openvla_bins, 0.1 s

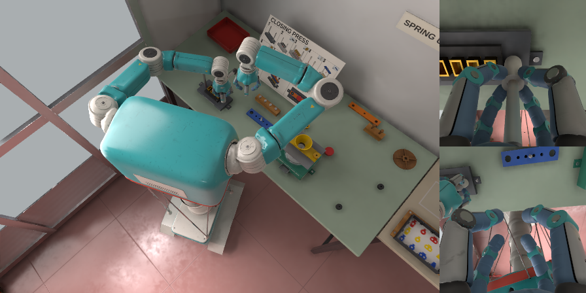R 110 -236 1148, 6 39 92, -11 92 -38, 32, tips 0 -23 123, 23 0 123, 0 23 123, -23 0 123. L 15 -252 1399, 6 39 92, 100 0 -7, 20, tips 0 17 123, 17 0 123, 0 -16 123, -17 0 123. Base. Camera 1258, -6 -39 -92

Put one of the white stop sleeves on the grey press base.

128 128 128 128 128 128 66 128 128 128 128 128 128 128 128 128 128 128 128 128 128 128 128 128 128 39 128 130 129 131 128 129 128 125 129 126 128 129 128 128 128
